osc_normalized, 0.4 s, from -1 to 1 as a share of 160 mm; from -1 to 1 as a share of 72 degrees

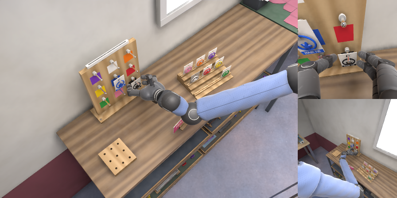R 859 -208 111, 86 -21 -46, -31 -94 -16, 59, tips 0 -42 177, 15 40 178, -15 39 178. Base. Camera 340 300 1069, 37 -41 -83, -79 -61 -5

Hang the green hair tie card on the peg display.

[-0.335, -0.023, 0.041, 0.001, 0.001, -0.007, 0.22, 0.000, 0.000, 0.000, 0.000, 0.000, 0.000, 0.000, 0.000, 0.000, 0.000, 0.000, 0.000]
